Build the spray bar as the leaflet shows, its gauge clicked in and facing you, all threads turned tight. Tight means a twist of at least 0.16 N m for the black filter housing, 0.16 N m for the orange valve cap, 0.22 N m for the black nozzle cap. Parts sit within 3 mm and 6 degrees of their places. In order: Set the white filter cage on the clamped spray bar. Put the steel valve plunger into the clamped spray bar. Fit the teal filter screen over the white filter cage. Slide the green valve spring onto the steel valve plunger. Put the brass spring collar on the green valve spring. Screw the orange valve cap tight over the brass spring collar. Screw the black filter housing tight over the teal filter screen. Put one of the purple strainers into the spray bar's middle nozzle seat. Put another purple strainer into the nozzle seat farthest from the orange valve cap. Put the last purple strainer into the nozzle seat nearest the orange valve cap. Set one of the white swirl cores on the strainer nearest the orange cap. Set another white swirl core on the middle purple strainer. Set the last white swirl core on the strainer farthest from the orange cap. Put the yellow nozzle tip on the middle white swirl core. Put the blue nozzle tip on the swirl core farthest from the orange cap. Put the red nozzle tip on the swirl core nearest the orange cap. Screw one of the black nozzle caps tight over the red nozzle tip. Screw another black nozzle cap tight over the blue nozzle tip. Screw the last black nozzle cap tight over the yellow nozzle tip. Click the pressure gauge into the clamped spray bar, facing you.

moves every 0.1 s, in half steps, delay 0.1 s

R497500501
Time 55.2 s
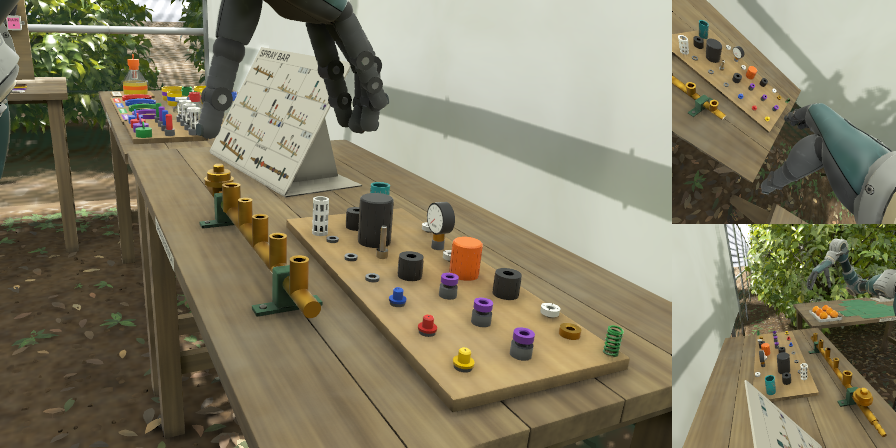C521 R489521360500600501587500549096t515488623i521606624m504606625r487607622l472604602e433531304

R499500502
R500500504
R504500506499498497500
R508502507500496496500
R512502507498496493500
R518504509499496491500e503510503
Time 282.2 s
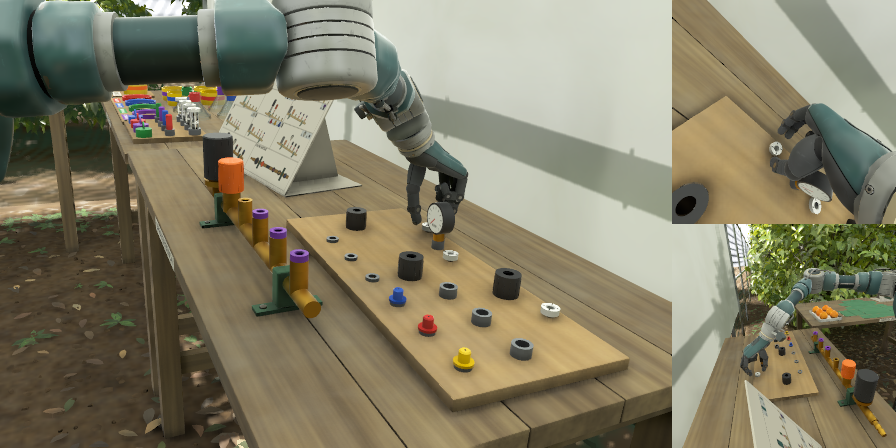C521 R540581485500600500584500554034t515522624i523571625m506572625r490540566l479539560e495509395

R496516499t500504500i500495500m500496500
R498512499i500495500m500496500
Rt500503500i500495500m500496500
R497500501t500504500i500495500m500496500
Rt500504500i500495500m500496500
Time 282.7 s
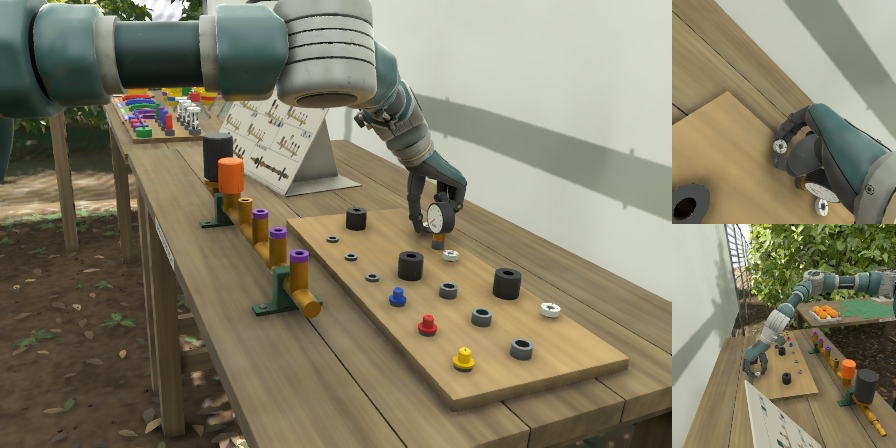C521 R540584484500600500584500554022t515528624i523563625m506566625r490540566l479539560e495511395

Rt500504500i500495500m500496500
Rt500499500i500499500m500495500
Rt500502499i500498499m500500499
R497498501500502500500t501508498i500497499m500499499r500500498l500500498
R496486500500504500500m500500499r500500497l501500497
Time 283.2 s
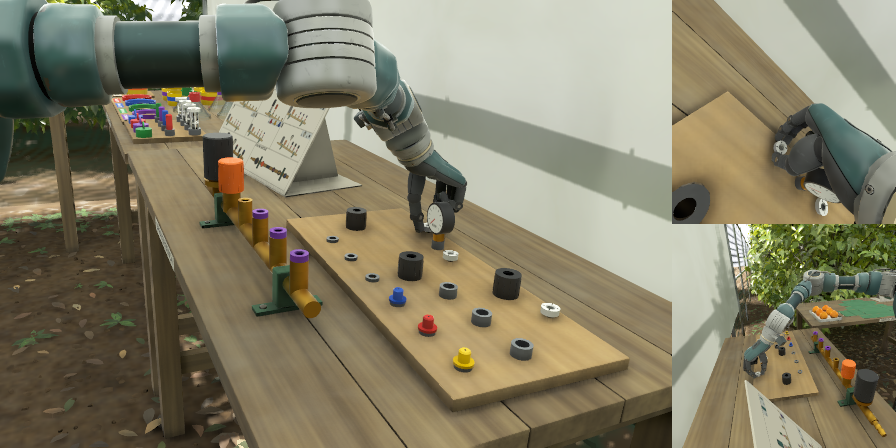C521 R540584485500600500584500554017t515529624i524560625m506562625r490540566l479539560e495511395

R493470497500508500500t500506498m500498499r500500497
R478452490501514498500t500504499i499497499m500497499r500500497l501501497
R460442481500520500500t500504499m500496499r500500497
R437436470500522500500r500500497l500500498
R418440461500522500500t500506499r500501497l500500498
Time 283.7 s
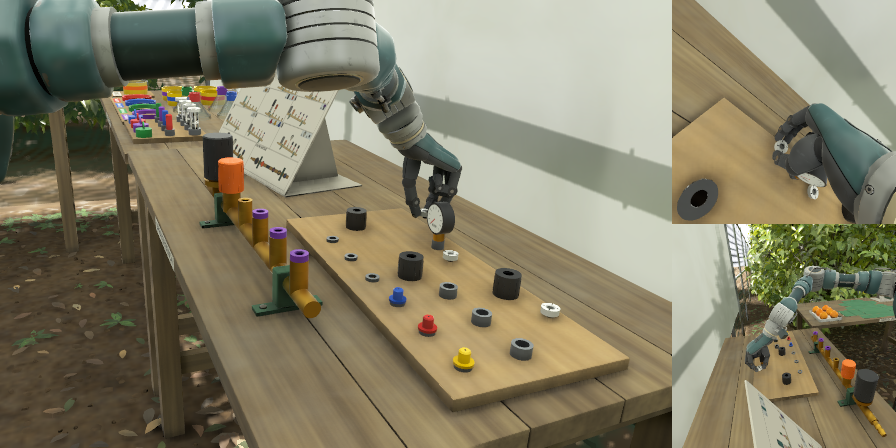C521 R535574482500600500590500543015t515531624i524559625m506563625r490540561l479540555e494503390

R407448452500522500500t500507499i499497499l500500498e492452459
R403456451499522502500t500508498r500501498l500501498
R399466450497522501500i499496499r500501498l500501498
R397472449497520501500m500495498
R396476448497520501500r500501498l500501499
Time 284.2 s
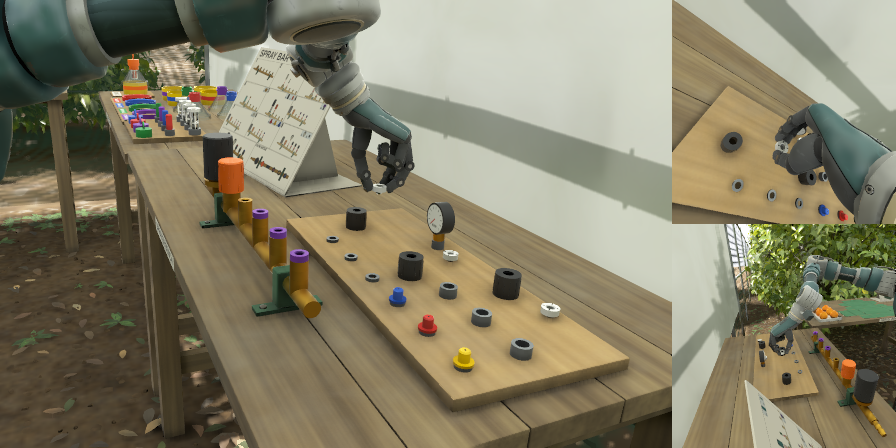C521 R509562467501600501597499523014t515532624i523558625m507563625r490541557l478541552e492493380

R396478448499522502500
R396484448499522502500
R396490448497522501500e493478502
R399498450497522501500e495482513
R408506455497522501500e499488521
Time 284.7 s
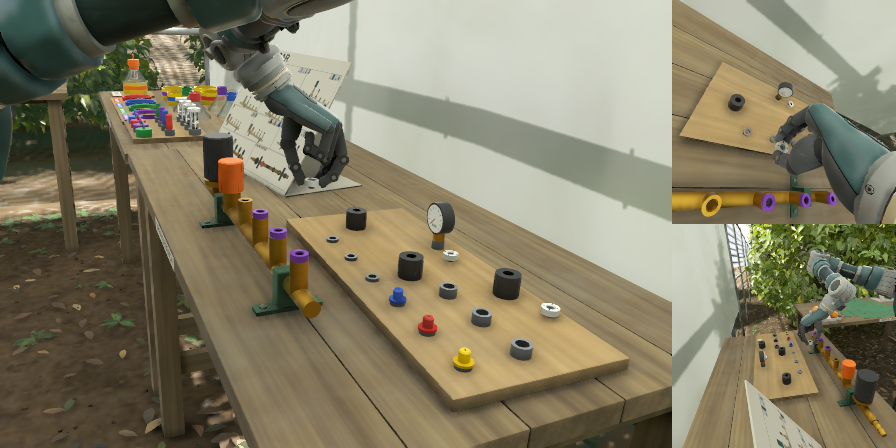C521 R484558453501600501600499504014t515531624i523558625m507563625r490542556l478542551e490487379

R430516465497522501500e502498529
R453524478497520501500
R474524490499514502500
R488520498
hold
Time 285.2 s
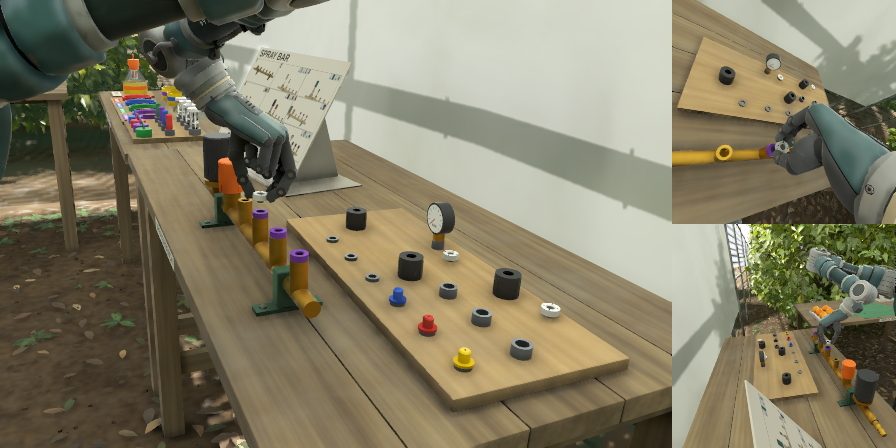C521 R473563448500600501600500490014t515531624i523558625m507563625r490542556l478542551e491489385

hold
hold
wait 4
R497500501
R497504503
R499506504
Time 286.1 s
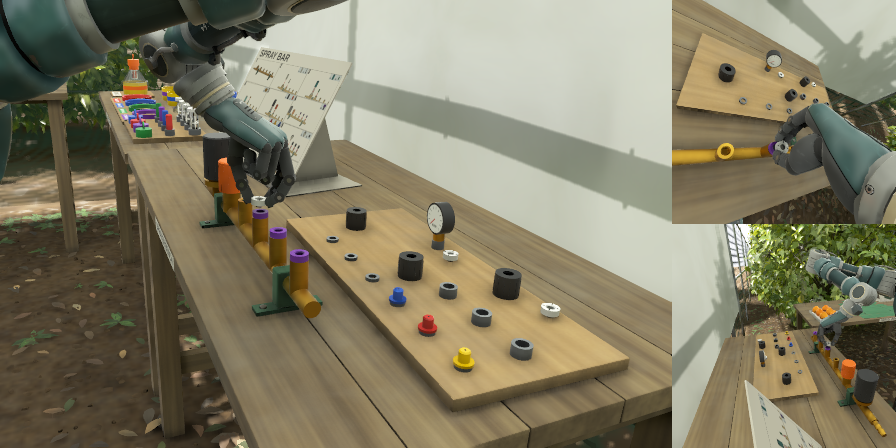C521 R473564448500600500600500490014t515531624i523558625m507563625r490542556l478542551e491489385

R498506506
R499504504
R497506503
R497508501
R497510501
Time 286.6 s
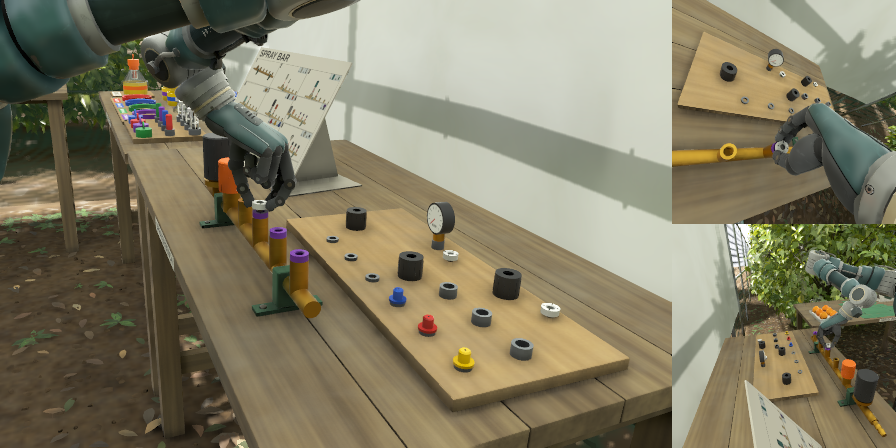C521 R474566449500600500600500490014t515531624i523558625m507563625r490542556l478542551e492490386

R497508501
R497508501
R497508501
R497500501
hold
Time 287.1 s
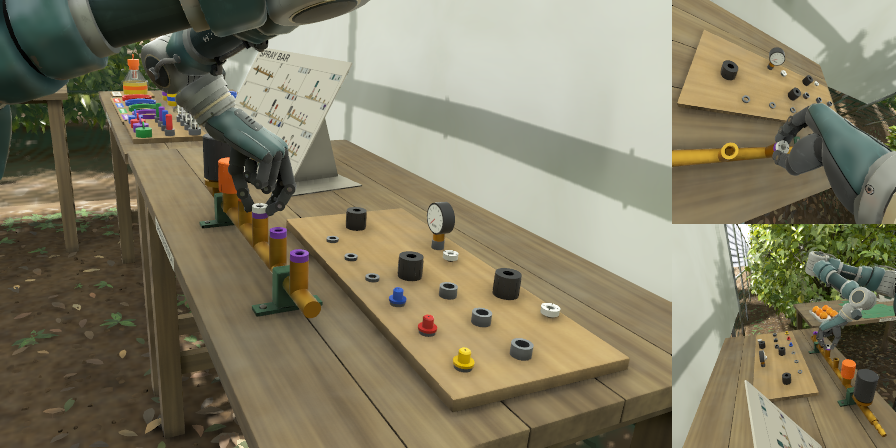C521 R474567449500600500600500490014t515531624i523557625m507563625r490542556l478542551e492491387

hold
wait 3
Rt501508498i500498499m499495498r499501499
R498498499t501504499i500499500m500497499r500501500
Rt500499500i499500500m501500500r500499500
Ri500501500m500501500r500499500
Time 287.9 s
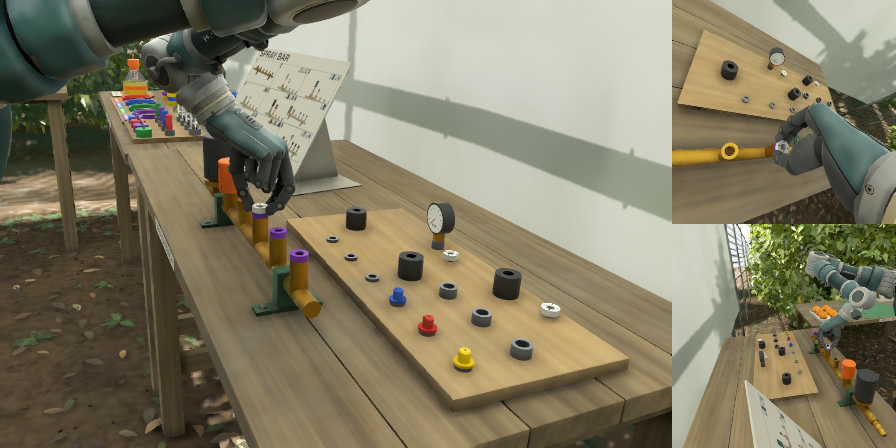C521 R474567449500600500600500490015t516530624i523558625m507563625r490542556l478542551e492491386

R496498500t499499500i500502500m500502500
R496496500t500498500i500503500m500503500
R497492501t500497500i500503500m500504500
R499478502500498500500t500491500i500512500m500509500r500498502l500500502
R506462502t500489500i500515500m500510500r500499506l501498505
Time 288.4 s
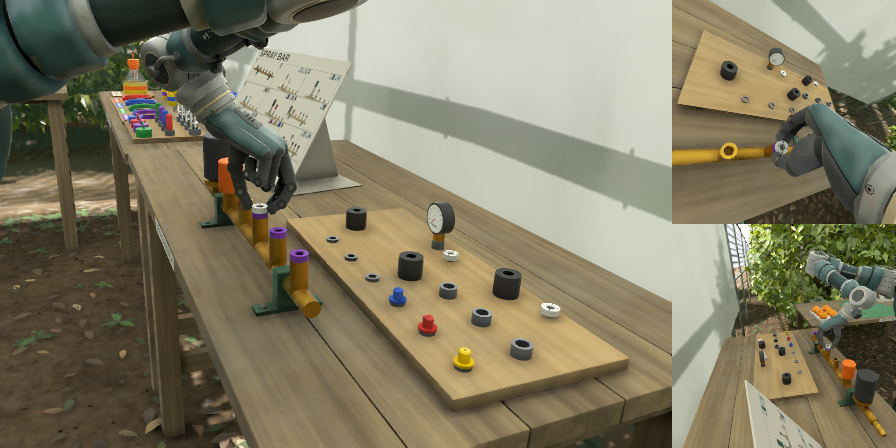C521 R474566448500600500600500490022t515527624i523562625m507567625r490542556l478542551e491490386

R531454503500496500500t500492500r500499505l500499503
R560456505500494500500l501498503
R587466507500492500500r500500502l501498503
R598476507500492500500r500500502l501499504
R602484506500492500500r500500502l500500502
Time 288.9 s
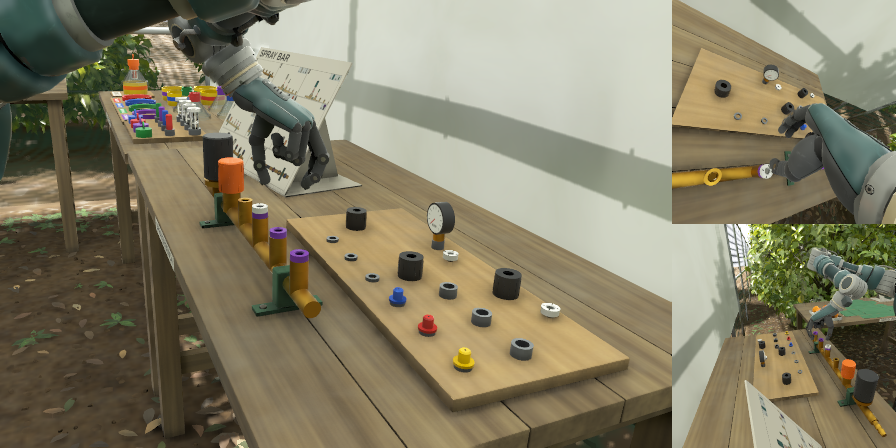C521 R488556450499600500600501496043t515518624i523576625m507576625r490540563l479539557e490488374

R602490508501494498500i501500500r500500502l500500501
R602498508501494498500r500500502l500500501e499510478
R602502508501492498500
R602508508501492498500
R600518505501494498500r500500501
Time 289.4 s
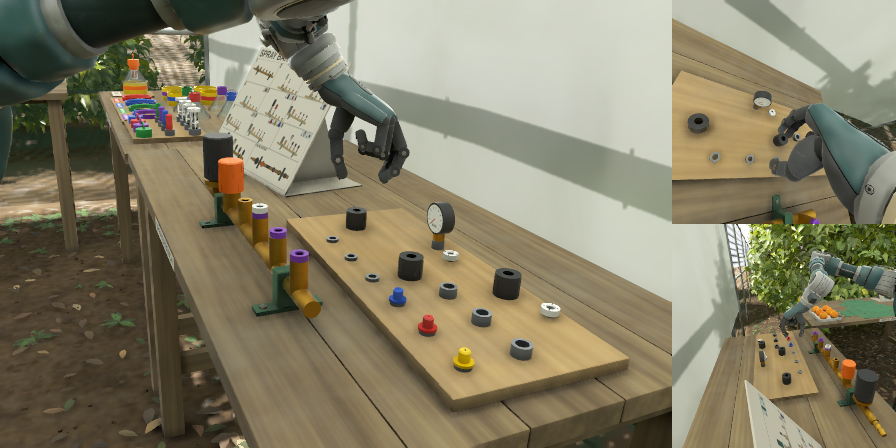C521 R518555452499600500600501503044t515517624i524576625m507576625r490540565l479539560e490491369

R598528507501494498500
R593538507501492498500
R583556507501492498500
R568570506501492498500
R543570505501494498500
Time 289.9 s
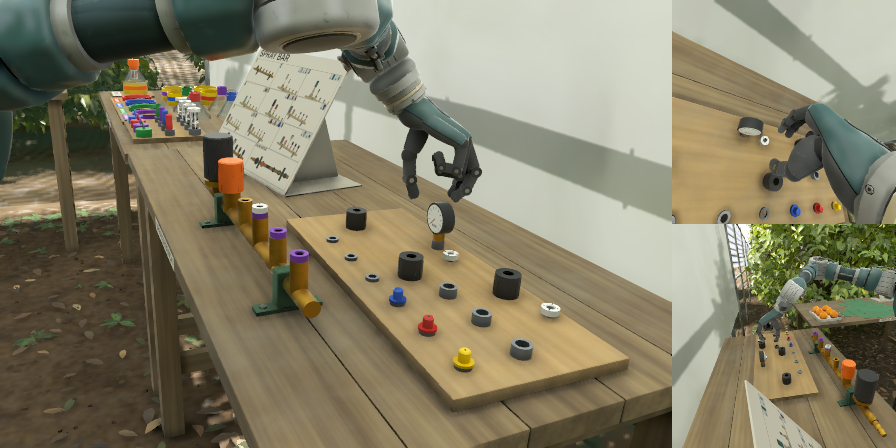C521 R540565454499600500600501508044t515517624i524576625m507576625r490540566l479539560e493500372

R519558505501494498500
R501540503
R497524503e503508510
R495510502500498500500
hold
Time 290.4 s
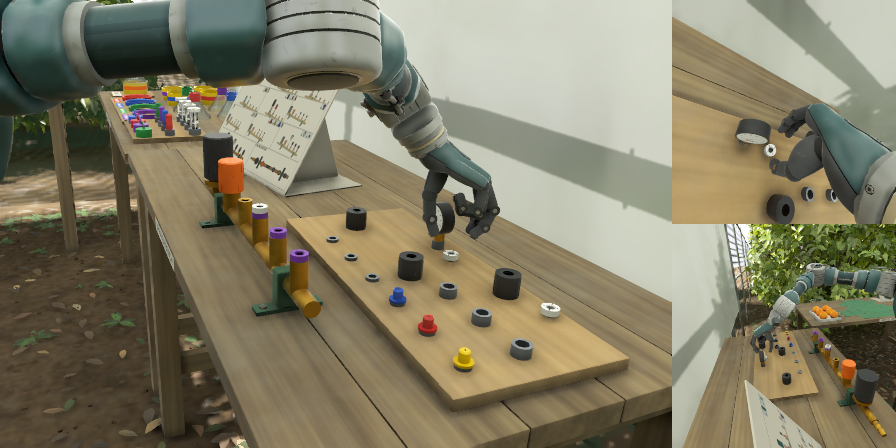C521 R545576454500600500599500512044t515517624i524576625m507576625r490540566l479539560e494503374

hold
hold
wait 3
R498508499t500505500i500495500m500496500
R498518499
R498526499i500495500m500496500
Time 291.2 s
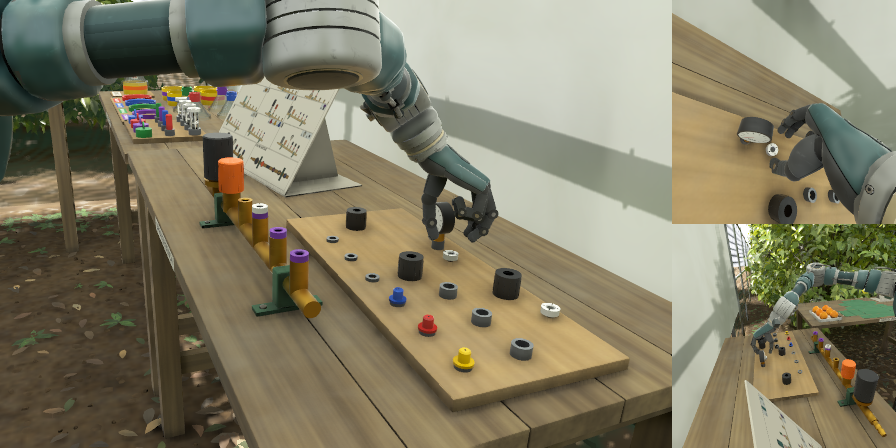C521 R544578454500600500599500513037t515521624i524572625m507573625r490540566l479539560e494504374

R497528501t500504500i500495500m500496500
R497526501i500495500m500496500
R498520499t500504500i500495500m500496500
R496514499t500504500i500495500m500496500
Rt500504500i500495500m500496500
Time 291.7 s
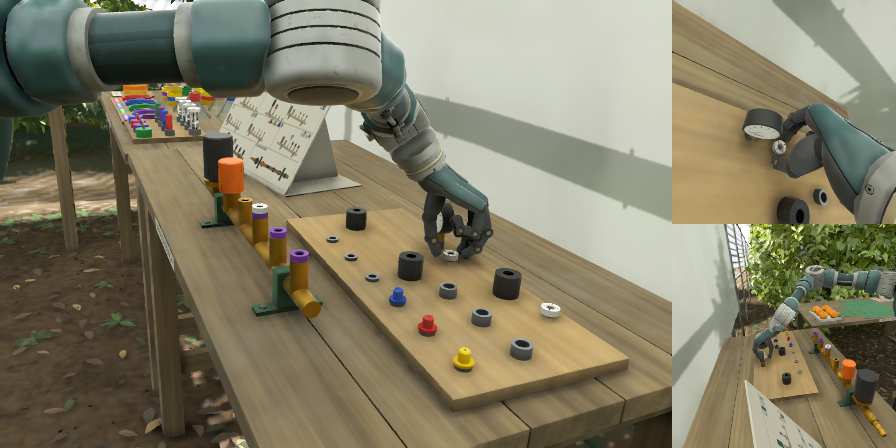C521 R544584454500600500599500513025t515526624i524565625m507567625r490540566l479539560e495507375

R497502501t500504500i500495500m500496500
Rt500504500i500495500m500496500
Rt500504500i500495500m500496500
Rt500499500i499500500m500495500
Rt500502499i499498499m499500500
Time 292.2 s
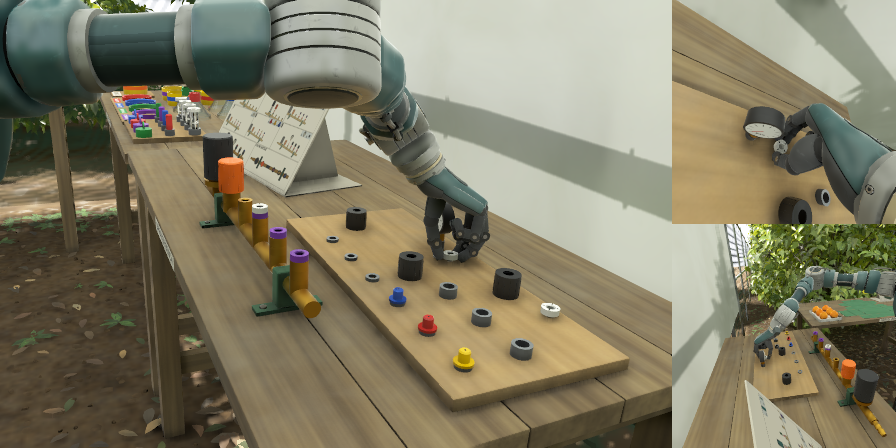C521 R545585454500600500599500513017t515529625i524559626m507562625r490540566l479539560e495508376

R498496499t501507498i499496499m499499499r500500499l500500499
R497486501500504500500t501509498r500500497l501500497
R496470500500508500500m500498499
R492446499501512498500t500506499r500500497l501500497
R488424498500516500500i499495498r500500497l500500497
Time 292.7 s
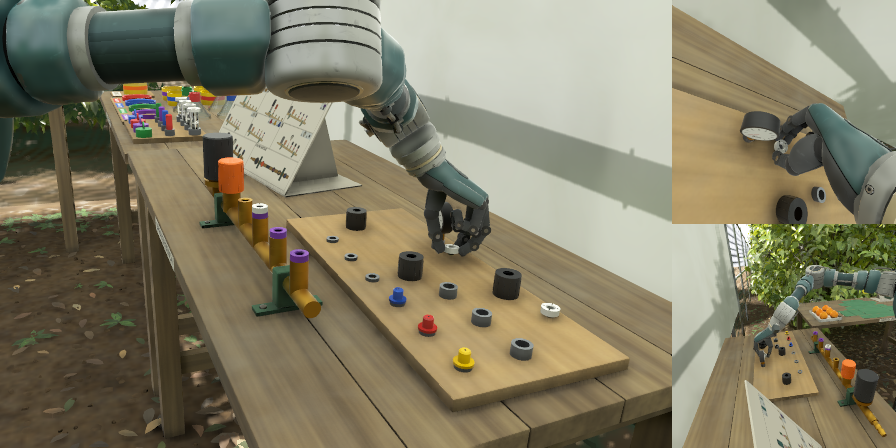C521 R544579454500600500600500508015t515530624i524560626m506562625r490540563l479539557e494505375

R475406493500518500500r500500497
R462400488498518499500t501507498m500497499r500501497l500501498
R445402482498518499500t501508498
R430412476500518500500t501509498r500501498l500501498e483450472
R415426470499518502500m500497499r500501498
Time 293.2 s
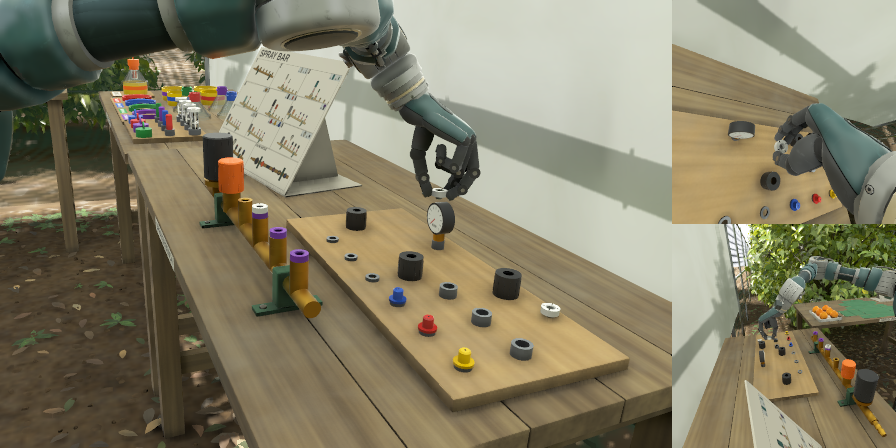C521 R534555450500600501600500492015t514530624i524559625m506562625r490541559l479540553e491493370

R406440467499518502500l500501498
R397458466497518501500r499501498
R392474462498518499500
R389490461499518502500
R389502461499518502500r500501499l500501499e490488486
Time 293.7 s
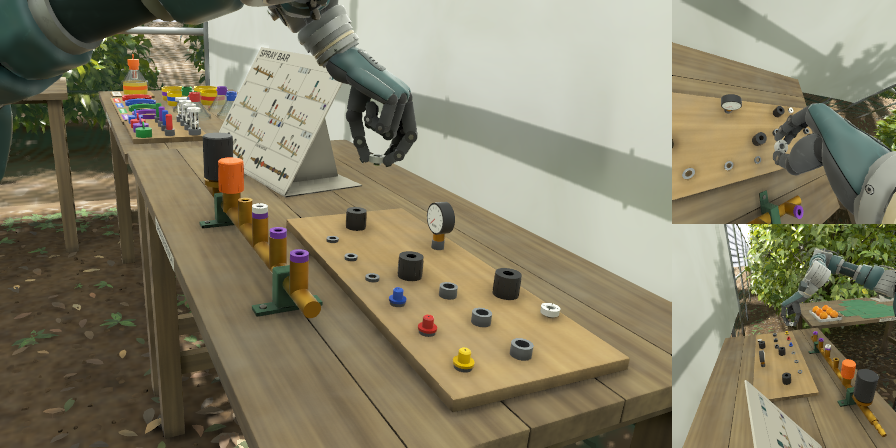C521 R508545440501600501597500476015t514531624i524559625m506562625r490542557l478541551e487487363

R392520464499518502500e495492496
R396536465497518501500e497484507
R409552468497518501500e501486522
R426560475499518502500e506498530
R451562484499518502500
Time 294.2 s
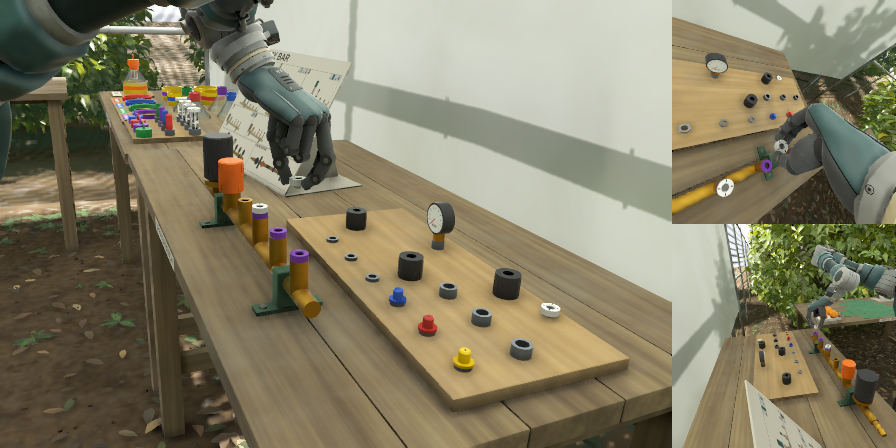C521 R485555431501600500592500461015t514531624i524559625m506562625r490543556l478542551e487484366

R473554492499518502500
R490536498
R496520500500504500500
R496508500
hold
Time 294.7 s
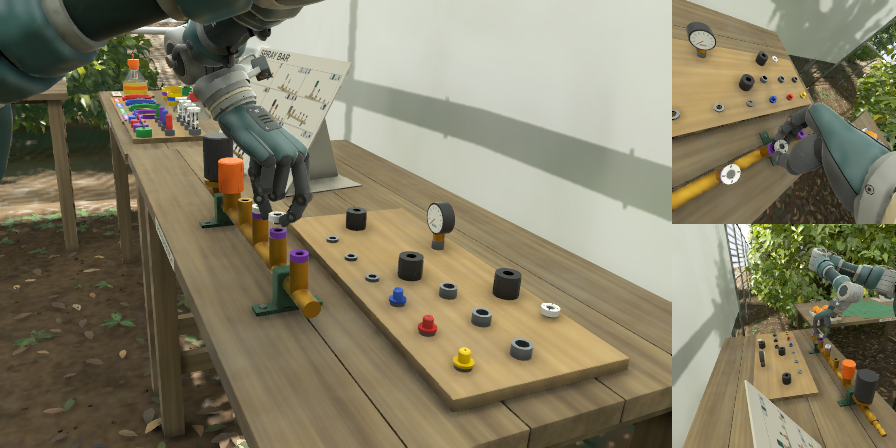C521 R482564429500600500588500453015t514531624i524559625m506562625r490543556l478542551e490487371

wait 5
R497500501
R499502502
R501504503
R500506504
R499506504
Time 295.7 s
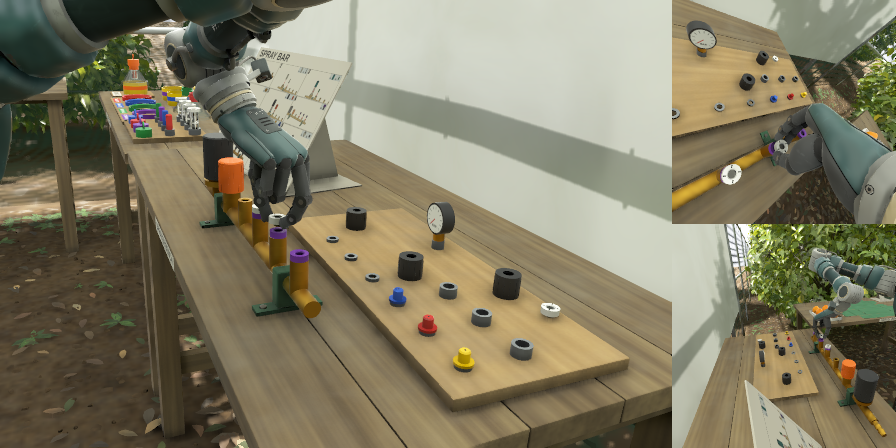C521 R482564430500600500588500453015t514531624i524559625m506562625r490543556l478542551e490488371

R497508501
R496508500
R496508500
R497508501
R497508501
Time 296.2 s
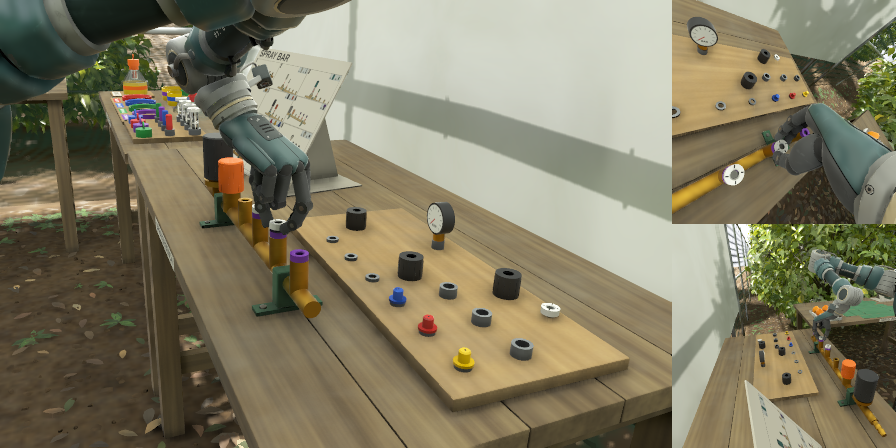C521 R482567430500600500588500453015t514531624i524559625m506562625r490543556l478542551e490489372

R497506501
R497498501
hold
hold
Rt503508498m500496498r500501500
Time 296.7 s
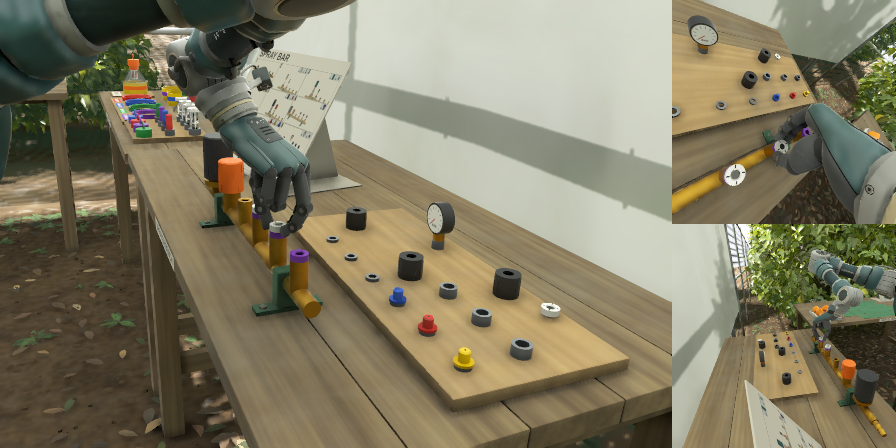C521 R482567430500600500588500453015t514531624i524559625m506562625r490543556l478542551e490489372

hold
hold
hold
hold
Rt500507498m500498499
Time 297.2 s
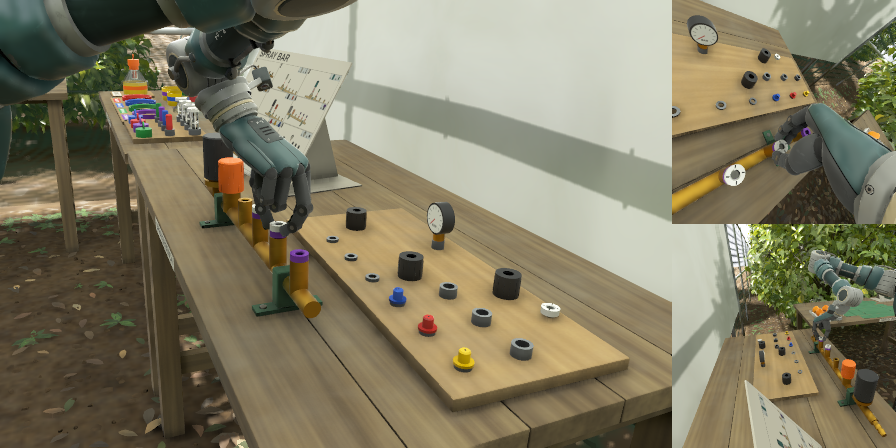C521 R482567430500600500588500453015t516530624i524559625m506561624r490543556l478542550e490489372

R497498501t500503500i500498500m500499500
Rt500499500i500501500m500501500
Ri500501500m500501500
R497498501t501498500i500502500m500502500
R498492499t500498500i500502500m500502500
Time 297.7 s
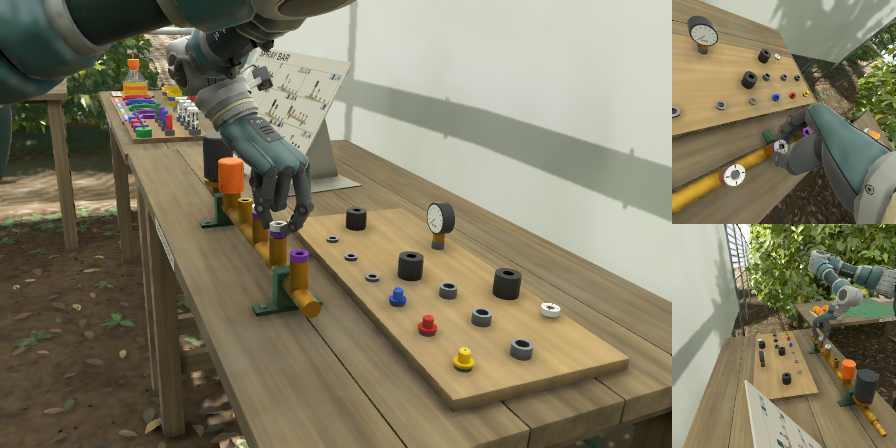C521 R482567430500600500588500453018t515529625i524561626m506563625r490543556l478542550e490489372

R500478500500498500500t500495500i500506500m500505500r500499501l500500501
R505464498500496500500t500490500i500513500m500511501r500498503l500498504
R533462493500492500500t500491500i500513500m500511501r500497504l501497504
R565468486500488500500m500507500r500499506l500499504
R588480482500486500500i499504500r500499505l501500502
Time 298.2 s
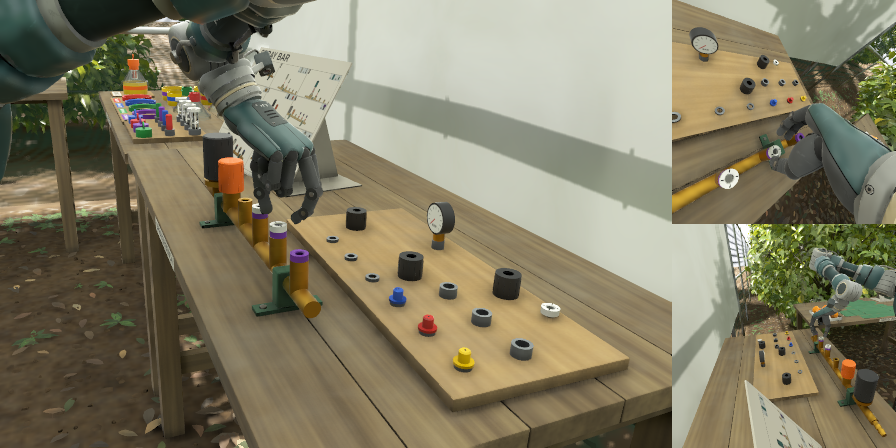C521 R487560429500600500590500457041t515519625i524574626m506575626r490541560l478539554e488487363

R598488479500486500500r500499503l501500502
R599496479500484500500r500500502l500500502
R599500479501484498500r500500502l500500502e484516456
R599504479499486497500l500500502
R599504479501486498500
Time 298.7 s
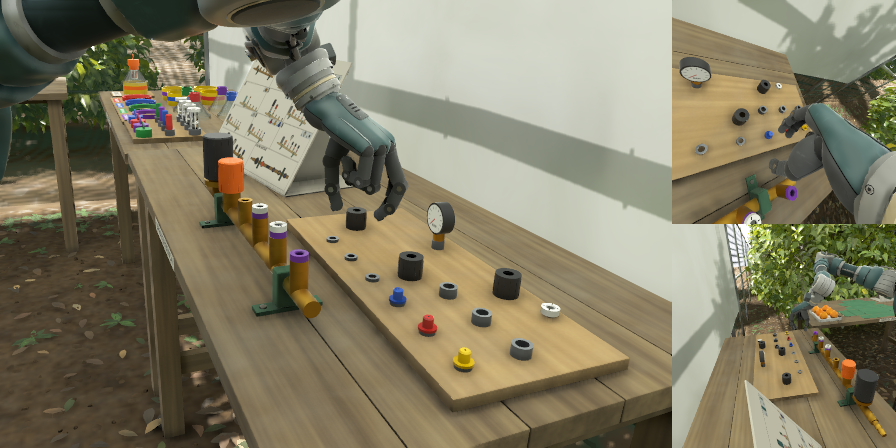C521 R513558424499600500595501469044t515517625i523577626m506576625r490540565l478540558e484491350

R599508479501486498500r500500501l500500501
R600512478501486498500
R599516479501486498500
R599518479501486498500
R599522481501486498500
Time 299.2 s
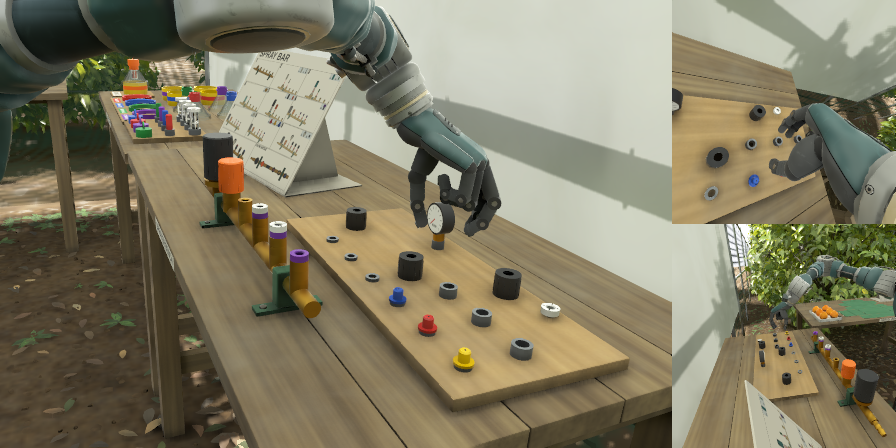C521 R540561419499600500598501481044t515517625i523577626m506576625r490540566l478540559e484496347

R599526481501486498500
R594532482501484498500e516516525
R587540483501484498500
R564544490501486498500
R539544493501488498500
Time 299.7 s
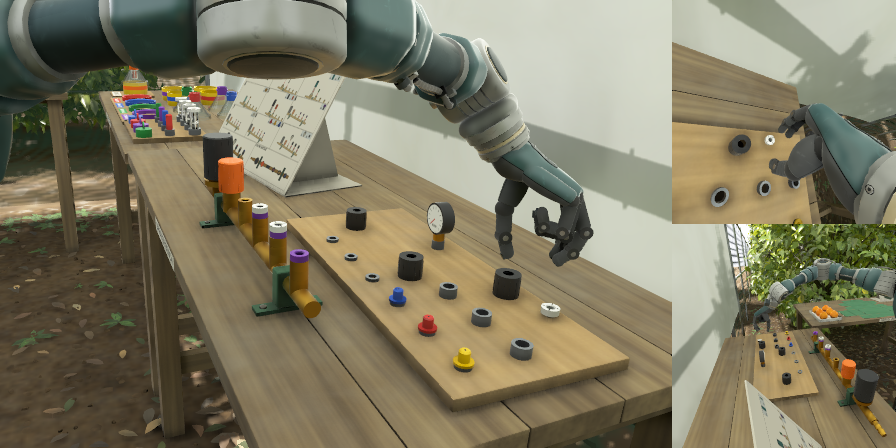C521 R565569414500600500600500495044t515517625i523577626m506576625r490540566l478540559e488501352

R515532499501490498500
R502520501
R497510503
hold
hold
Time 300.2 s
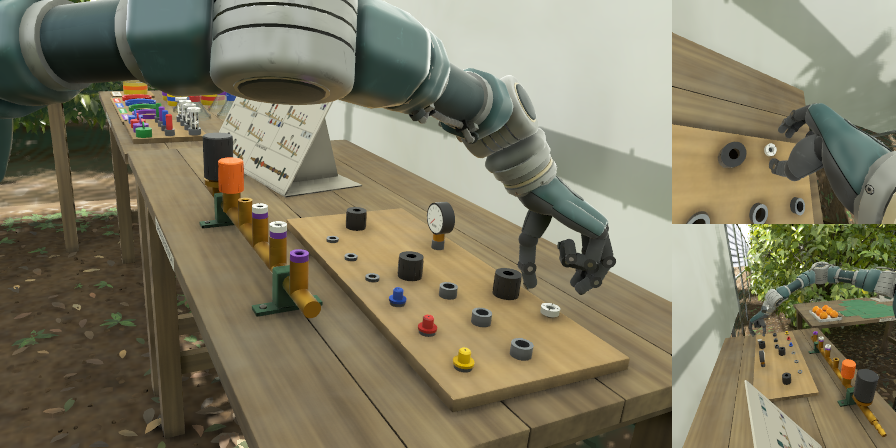C521 R569576413500600500600500500044t515517625i523577626m506576625r490540566l478540559e489504353

hold
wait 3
R497508501t500506500i500494500m500495500
R496518500
R496524500i500494500m500495500
R496526499t500505500i500494500m500495500
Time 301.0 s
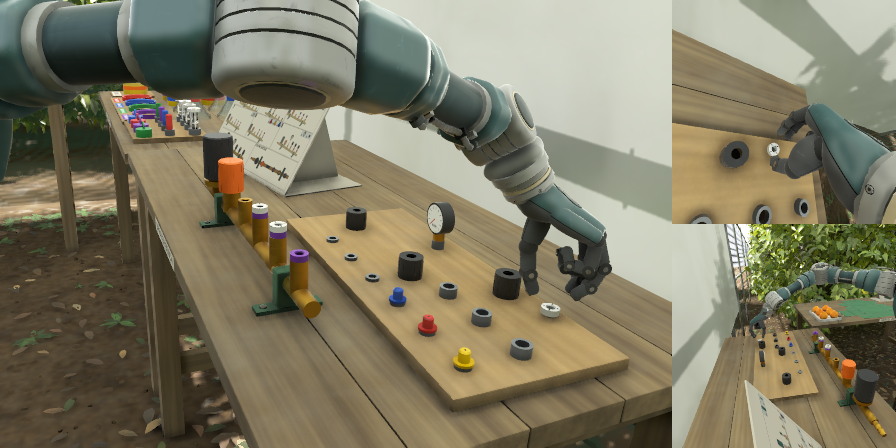C521 R568579413500600500600500500033t515523625i523571626m506571625r490540566l478540559e489505354

R498524499t500505500i500494500m500495500
R497520501t500505500i500493500m500495500
R497512501t500505500i500493500m500495500
R496508500t499505499i500493499m500495500
Rt499505499i500493499m500495500
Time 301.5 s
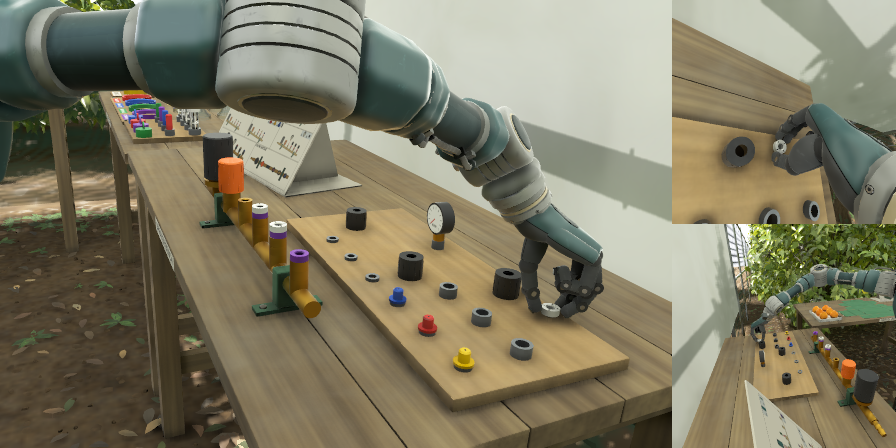C521 R569584413500600500600500500017t515529625i524561626m506563625r490540566l478540559e490507355

Rt500500499i500499500m500495500
Rt501504499i500498499m500499499
Rt501509498i499497499m500498499r500500498l501500498
Rt501511498i499496499r500500497
R497496501m500497499r500500497l501501497
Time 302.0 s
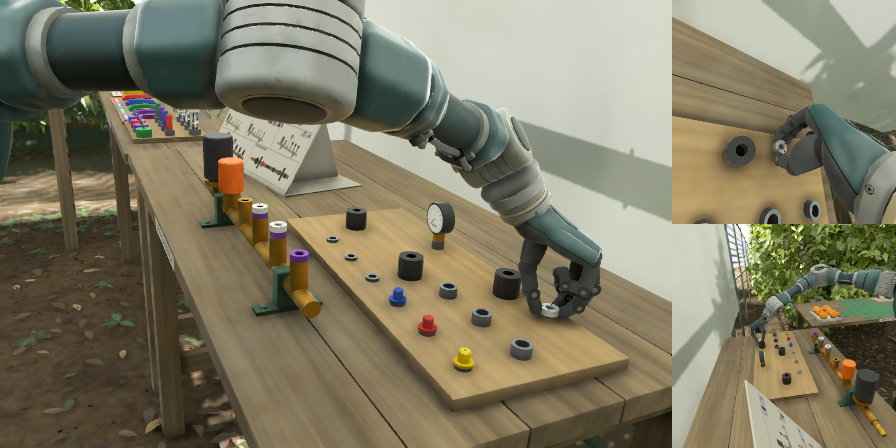C521 R568584413500600500600500500015t515531624i524560626m506562626r490540564l479540557e490507355

R497486501500504500500i499494498m500496498r500500497
R493470502500510500500t501508498r500500497l500500498
R474450501500516500500r500500497l500500498
R453440500498522499500
R427436501500524500500r500500497l500501498e483466472
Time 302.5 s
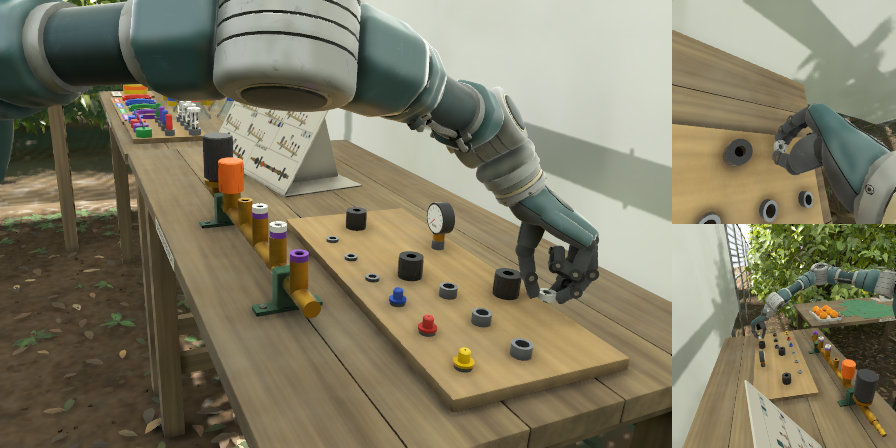C521 R564576413500600500599500489015t515530624i524559626m506562625r490540560l479540554e488503352

R406440501500524500500
R391450500500524500500
R387458500497524501500r500501498l500501498
R384464502499524502500
R382470501499524502500
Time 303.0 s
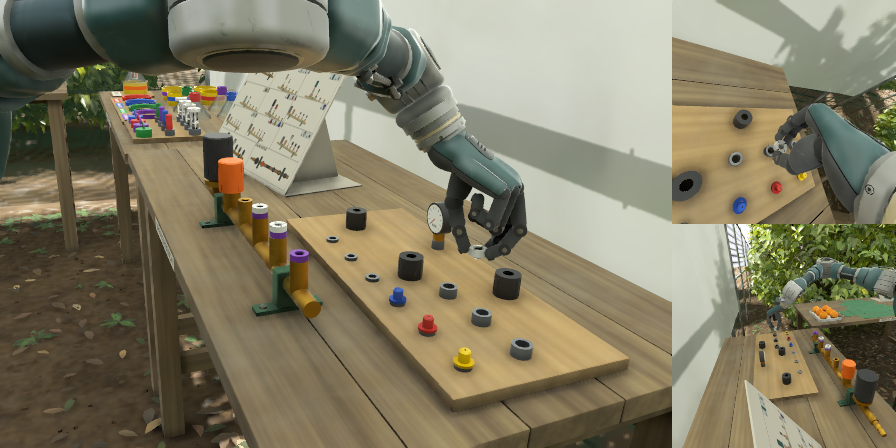C521 R535562412501600501594499467015t515530624i524559626m506562625r491541557l478542551e483497344

R380476500499524502500r499502499e489484489
R380480500499524502500e493482497
R380484502499524502500
R380490500499524502500
R387498500497524501500
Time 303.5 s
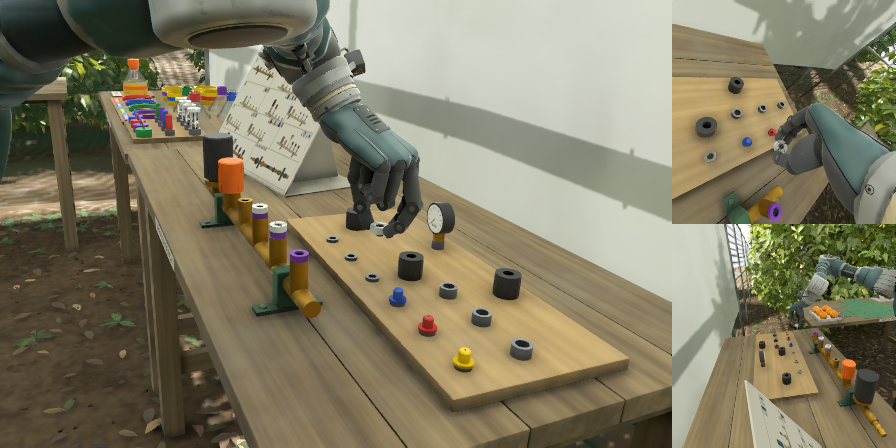C521 R508558412501600501586500449015t515530624i524559626m506562625r490542556l478542551e481494343

R395506501497524501500
R418516502499524502500e515492535
R444524501499522502500
R470522500499514502500
R487518501499506502500
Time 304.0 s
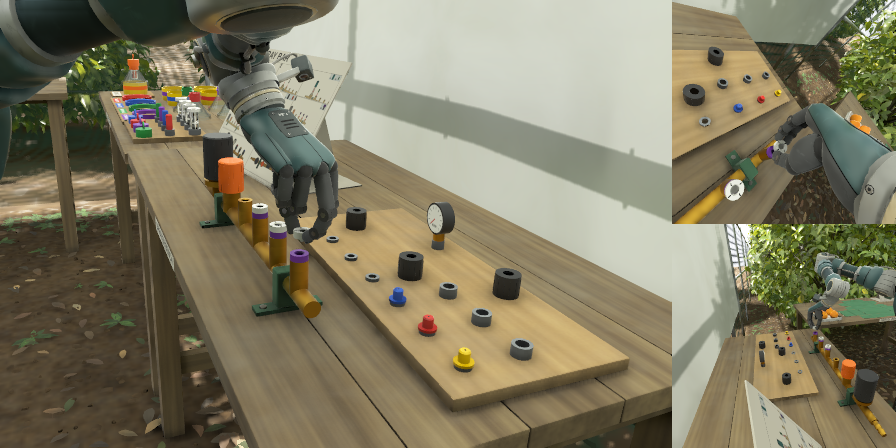C521 R490562411501600500575499434015t515530624i524559626m506562625r490542556l478542551e485492350

hold
hold
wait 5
R499502502
R500506500
R500508500
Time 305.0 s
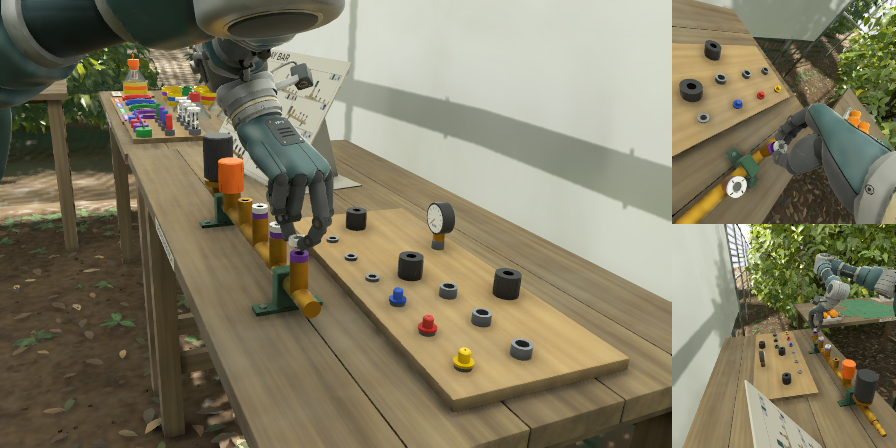C521 R490564411500600500575500434015t515530624i524559626m506562625r490542556l478542551e485493351

R500508500
R499508502
R497508501
R497508501
R496508500
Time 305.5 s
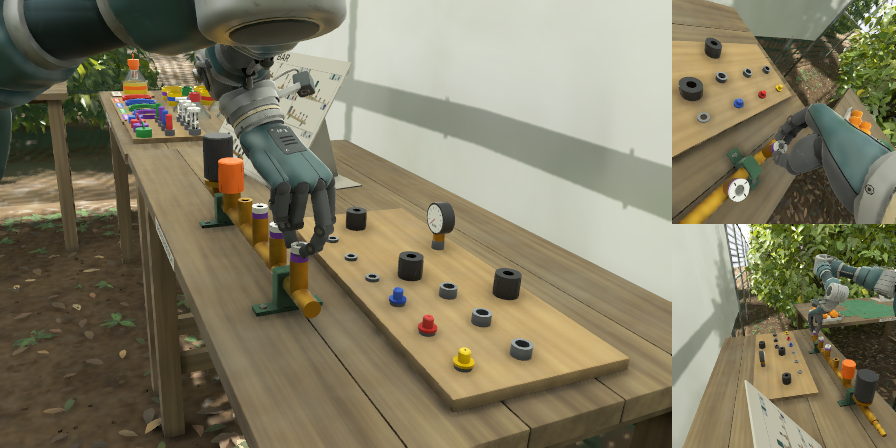C521 R491567411500600500575500434015t515530624i524559626m506562625r490542556l478542551e486494351

R497506501
R497498501
hold
hold
hold
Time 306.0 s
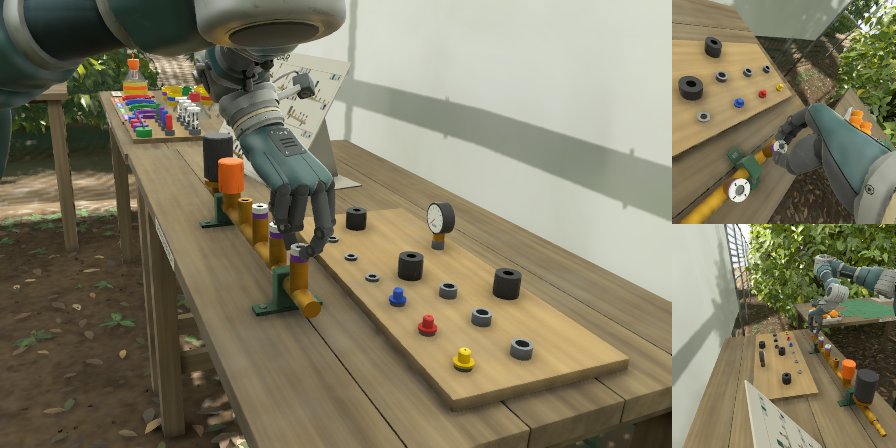C521 R491567411500600500575500434015t515530624i524559625m506561625r490542556l478542551e486494351

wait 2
Rt501506498i499497499m500498499
R497498501t500501500i500499500m500499500
Rt500499500i500501500m500501500
R497496501t500499500i500501500m500502500
Rt500498500i500502500m500502500
R497492501t500498500i500503500m500503500
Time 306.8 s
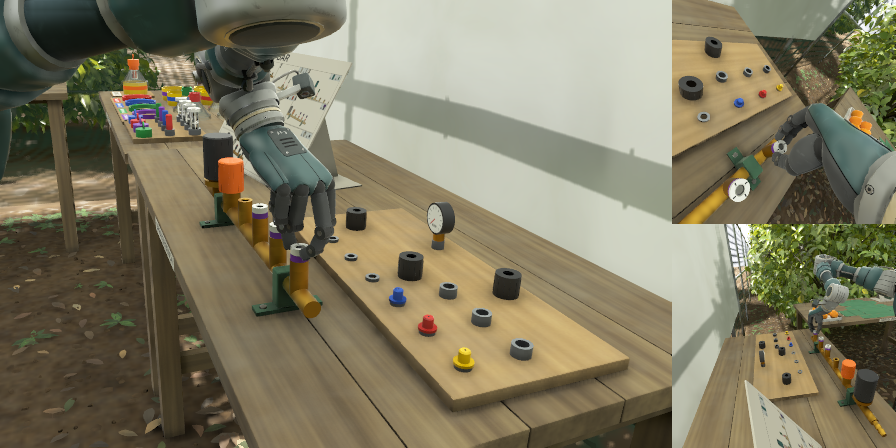C521 R491566411500600500575500434019t515528625i524561626m506563625r490542556l478542551e486494351

R498478499t500495500i500508500m500505500r500499502l500499501
R504464495t500497500r500497503l501498505
R529466479500498500500m500503500r500499506l500499503
R556476463500496500500r500500504l501498504
R576492450500494500500r500500503l501498503
